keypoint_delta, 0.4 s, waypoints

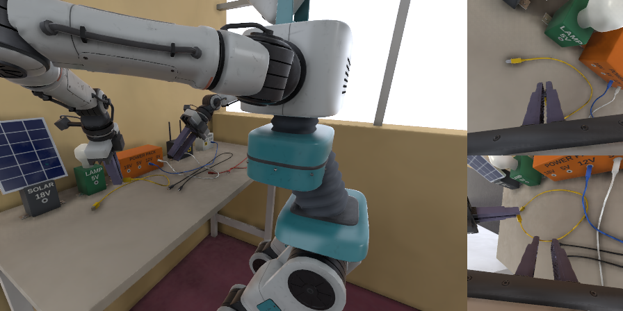R -210 240 745, -48 70 -53, 34 70 62, 25. L -354 278 610, -8 92 37, -18 -38 91, 6. Base. Camera 352, 1 30 95, 100 -2 0

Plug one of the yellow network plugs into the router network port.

R500500500 L531505561568466543551471559 B500500500
